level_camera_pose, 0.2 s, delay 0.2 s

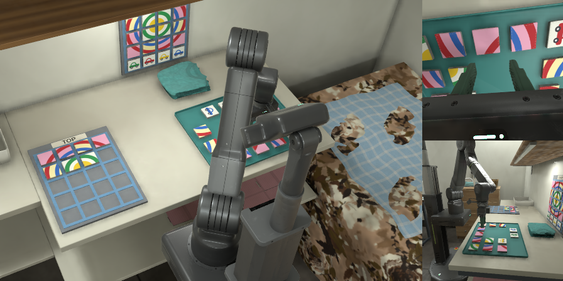R 252 1393 1339, -1 100 0, -88 -1 -47, 53. Base. Camera 1473, 5 74 68, 100 -7 0
R563848585499600500412499453053 B500500500

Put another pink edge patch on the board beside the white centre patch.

R582854589500600500412500453053
